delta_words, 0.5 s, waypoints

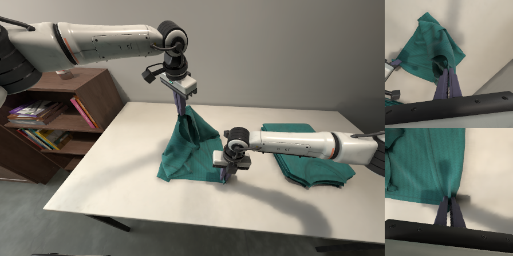R 141 556 255, 0 100 1, 100 0 -9, 8. L -45 316 421, 2 98 20, -70 -13 70, 4. Base. Camera 573, 0 70 71, 100 0 0

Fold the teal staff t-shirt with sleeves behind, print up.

R right 15 up 33 away 8 tipaway 2 ccw 6 tipright 1 open 1 L left 15 up 6 away 2 tipaway 1 cw 4 tipleft 1 close 3 B500500500
